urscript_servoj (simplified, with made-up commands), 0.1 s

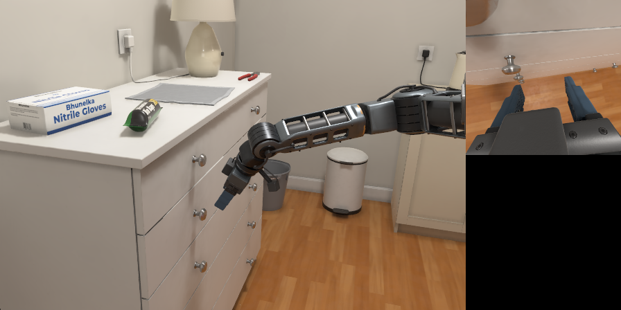R joints 68 81 -102 89 -128 57 -150, 938 -303 736, 51 -22 -83, 0 -97 26, 66. Torso joints 196. Camera 615 682 1227, 28 -90 -34, -95 -30 2
servoj([1.1911, 1.4117, -1.7804, 1.5584, -2.2315, 0.9913, -2.6168])
rq_move(76)
set_torso([0.196])

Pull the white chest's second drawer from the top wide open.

servoj([1.1533, 1.3648, -1.8129, 1.5632, -2.3096, 0.9940, -2.5405])
